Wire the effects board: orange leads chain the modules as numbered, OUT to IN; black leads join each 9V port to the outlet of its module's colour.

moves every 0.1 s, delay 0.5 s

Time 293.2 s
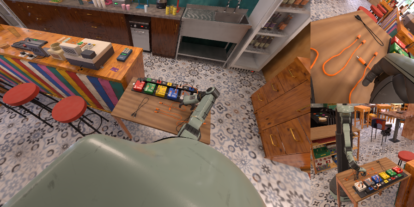C557 R570692368502600505403500525052t520508649i520605650m508552590r487548580e549640294 E538557

R471485529499500505500t501508496i502491493
R463486531499500506500t500510499i501490498
R458487528498501506500t500506500i501495500
R454487521498501507500t500505500i501495500
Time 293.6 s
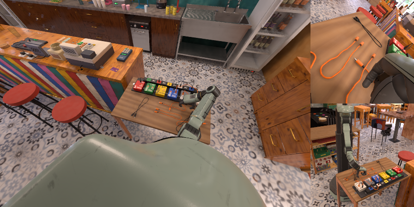C556 R569688369501600505403500525037t520518639i520596643m508552590r487548580e549640295 E538557

R451487513499501507500t500500499i500496500
R449487505499501507500t500500499
R449488498499501507500t500501500
R452489492499501506500t500499500i500499499
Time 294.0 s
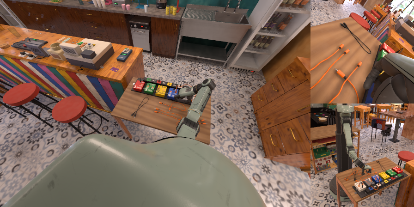C557 R556681380494600503404494526021t522528629i523584631m508552590r487548580e547635302 E538557

R456491488499501506500t501502499i501497498m500500498r500500498
R467493488499501505500t500502500i500499500m500500499r500500499
R479496491t500502500i500498500
R490498496t500504499i500496499m500500497r500501497
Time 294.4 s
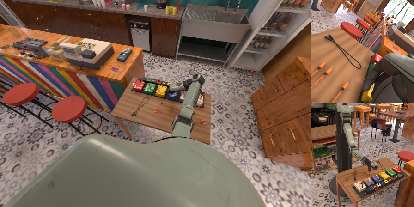C557 R535675386485599500405485528014t522532628i523579631m508552590r487548580e539636305 E538557

Rt500501500i500501500m500500501r500500501
R501500500500500501500t500500501
R501500500
hold
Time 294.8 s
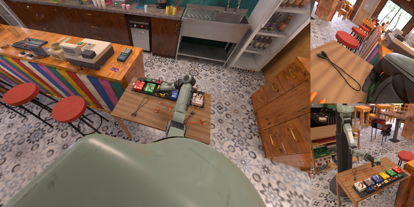C557 R516671382478597499407479529012t523534628i524577630m508552589r487548579e531643300 E538557

Rt500499500
R500501500e500493498
Re499488497
Re499486497
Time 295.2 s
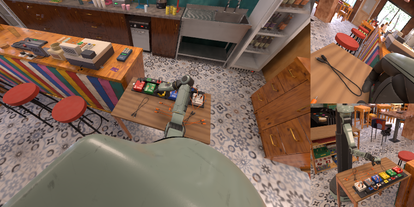C557 R513671381476597499407478529010t522536628i524577630m508552589r487548579e530644299 E538557

Re499487497
R500499500e499489498
Re500493499
hold
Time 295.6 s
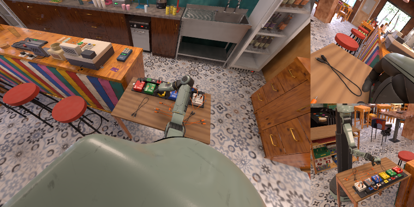C557 R513672381476597499407477529011t522535629i524578630m508552589r487548580e530644299 E538557

hold
hold
hold
R492502498498497499500
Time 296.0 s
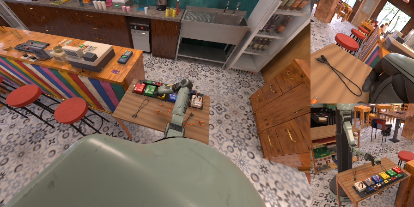C556 R513678381476597499407478529011t522535629i524578630m508552589r487548580e530645298 E538557

R481505496496494499500
R466509494494489498500
R453512492492484496500
R446514491490481495500
R443515490490481494500
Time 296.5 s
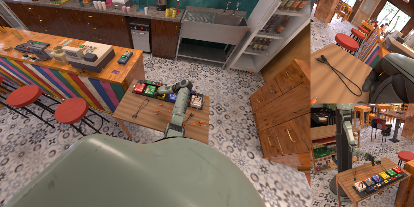C557 R513679381476597499407478529011t522535629i524578630m508552589r487548580e530645297 E538557

R442515489491480493500
R444514488491480493500
R452512490493483494500
R461510493495487495500
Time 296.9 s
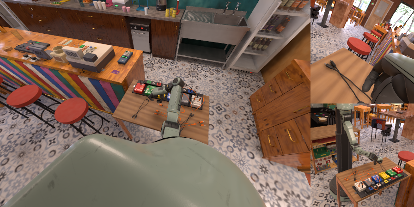C557 R499683378481597486403483515011t522535629i524578630m508552590r487548580e523643302 E538557

R466509494496488496500
R472507494497490497500
R478505495498493497500
R488502498499496499500
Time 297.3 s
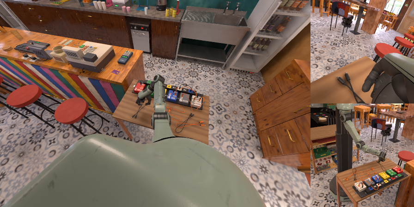C557 R475690372498595468401494486011t522535629i524578630m508552590r487548580e509635313 E538557

R497500500500499500500
hold
hold
R500499499501499501500t500498500i500502500
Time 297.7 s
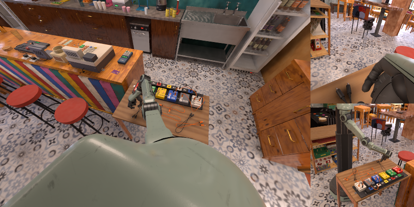C557 R460694368512592462405499468011t522535629i524578630m508552590r487548580e496623322 E538557

R500499498502497501500
R500498496504495502500
R500497495505495502500
R500498496504495502500
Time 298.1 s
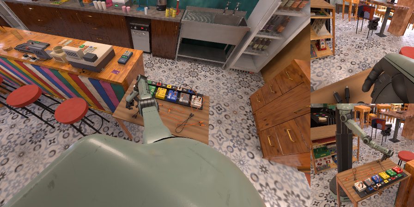C557 R457695367515591462406500465011t522535629i524578630m508552590r487548580e493620324 E538557

R500499497503496501500
hold
hold
hold
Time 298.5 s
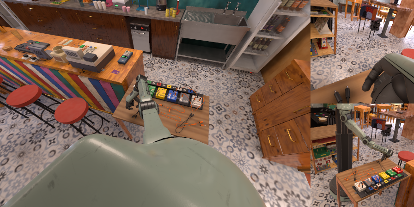C557 R457694367514593466408500461014t522533629i524579630m508552590r487548580e494624321 E538557

R500500500
Re500492502
Re500485503
R500500500500500501500e500481504
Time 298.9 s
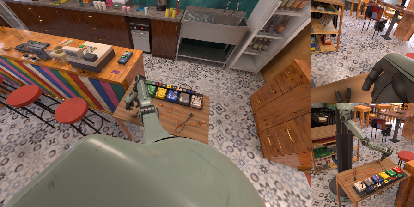C557 R457694366514595471410500456014t522533629i524580630m508552590r487548580e494628318 E538557

Re499479505
Re499478506
R500500500e499480505
R500499500e499485504
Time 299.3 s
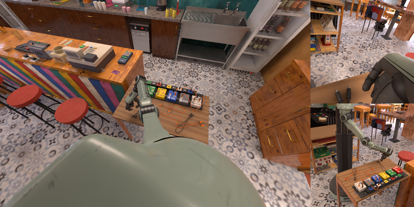C557 R457695366515595471410500456014t522533629i524580630m508552590r487548580e493628318 E538557

hold
hold
hold
hold
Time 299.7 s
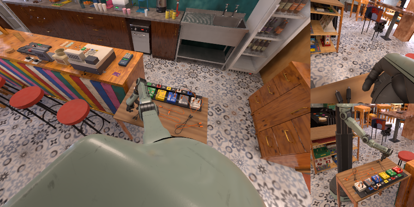C557 R457702366514595470410499456014t522533629i524580630m508552590r487548580e493625321 E538557

R501503497
R502507492
R503513486
R504517482
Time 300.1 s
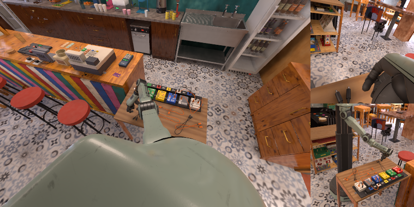C557 R457704366514595471410499456014t522533629i524580630m508552590r487548580e493623322 E538557

R504520479500500499500
R504520480
R503518485
R502515491
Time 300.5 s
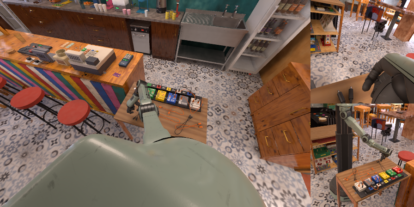C557 R457706364514595471410499456014t522533629i524580630m508552590r487548580e493626320 E538557

R501512496
R501510499
R500507500
R500504500
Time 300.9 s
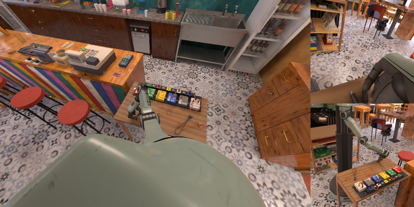C557 R459715355515595471410500456014t522533629i524580630m508552590r487548580e495635311 E538557

R500502500
hold
hold
Ri499500501
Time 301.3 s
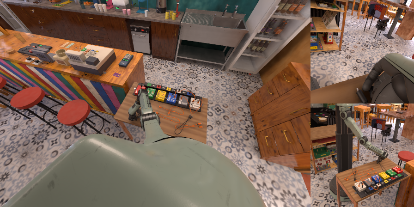C557 R460720353515594471410500456014t522533629i524579630m508552590r487548580e495636310 E538557

Rt500502500i500499501
Rt500505500i500495500
hold
Ri501494500
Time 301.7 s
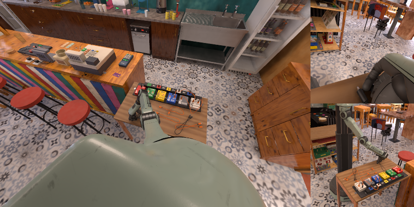C557 R460721353515595471410500456014t522533629i524580630m508552590r487548580e495635311 E538557

Ri501495500
Rt500501500i501495500
Rt500499499i500499499
Rt500502498i500498498m500500497r500500497
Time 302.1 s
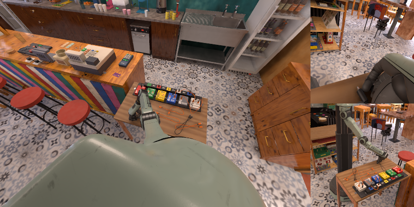C557 R460721353515595471410500456010t522536629i523577631m508552590r487548580e495635311 E538557

Rt501505497i501496497m500500496r500500496
Rt501503498
Rt501504499i501495499m500500496r500500496
Rt500503500m500500496
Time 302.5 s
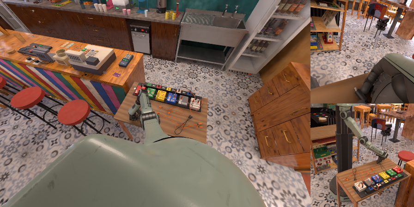C557 R460721353515595471410500456005t522538629i524572631m508552590r487548580e495635311 E538557

Rt500504500i500496500m500500496r500500497
Rt500505499i500496499m500500496r500501497
Ri500495498m500500496r500501497
Rt500506498i501494498r500501497
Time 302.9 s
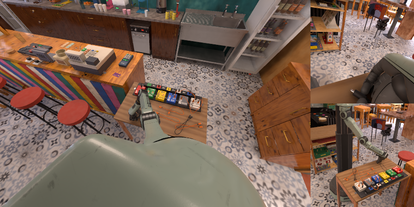C557 R460721353515595471410500456001t523540627i525569629m508552586r487548576e495635311 E538557

Rm500501497r500501497
Rt501506498
Rt501507498i501494497m500501498r500501498
Ri501493497r500502499
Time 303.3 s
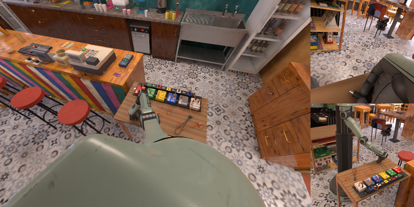C557 R460721353515595471410500456000t523541627i525567630m508553580r487549572e495635311 E538557

hold
hold
hold
R500496500
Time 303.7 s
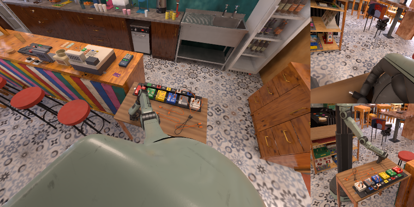C557 R460721353515595471410500456000t522542628i525567630m508554577r487550568e495635311 E538557

R500491500
R501483504502501501500
R504475511505502502500
R508472522510504503500
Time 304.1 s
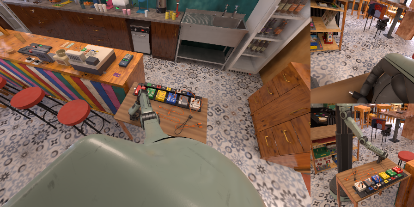C557 R460720353515595471410500456000t522542628i525567631m508554576r487552567e495635311 E538557

R512472534515507505500
R515475543519509506500
R515478549521509506500
R515481550523509505500
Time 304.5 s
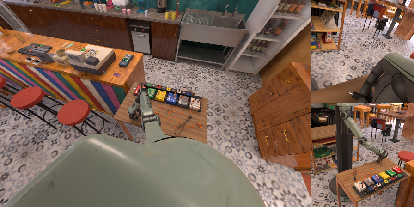C557 R460715355513595473410500457000t522542628i525566631m508554576r487552567e496637308 E538557

R516483551524510504500
R516484551524510504500
R515485551525510503500
R515487552526511502500
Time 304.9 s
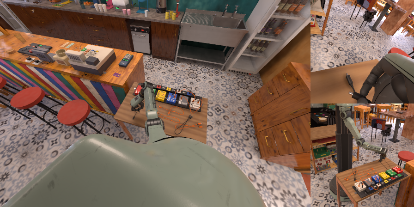C557 R464703372504600496405502467000t522542628i525566631m508554576r487552567e502642304 E538557

R514488552525511501500
R514489552525511500500
R513491552526511499500
R512493550525511498500
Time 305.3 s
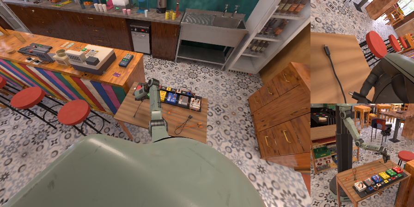C557 R471696396499595531402504483000t522542628i525566631m508554576r487552567e507643303 E538557

R512494548524511498500
R510497543521509498500
R508500536518508497500
R507501532516507497500
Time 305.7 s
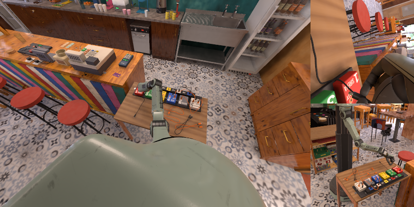C557 R477690421506578563400506502000t522542628i525566631m508554576r487552567e509643303 E538557

R505502526513506497500
R504503518509504498500
R502504512506503499500
R502503508504502499500
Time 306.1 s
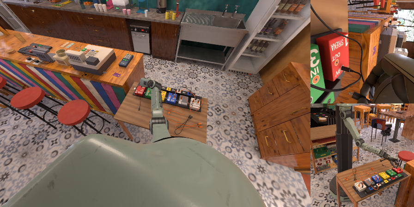C557 R483686442518554582402505518000t522542628i525566631m508554576r487552567e508641306 E538557

R501501504502501499500
Rt503507497
hold
hold
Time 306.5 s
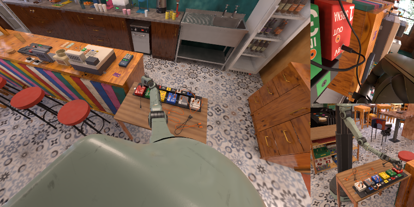C557 R485686453526538588404504527000t522542628i525566631m508554576r487552567e506634313 E538557

hold
hold
hold
hold
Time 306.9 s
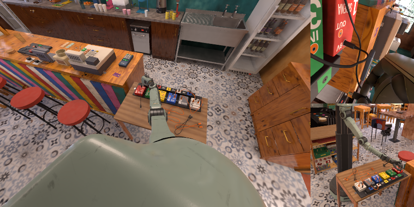C557 R486687454528536589404504529000t522542628i525566631m508554576r487552567e506632316 E538557

hold
Re500507497
Re500514495
Re500517494
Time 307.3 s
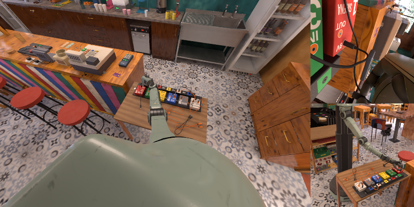C557 R486687454528536589404504529000t523542628i525566631m508554576r487552567e506632316 E538557

R500499500e500518494
Re500520494
Re500522495
Re500524495
Re500524496
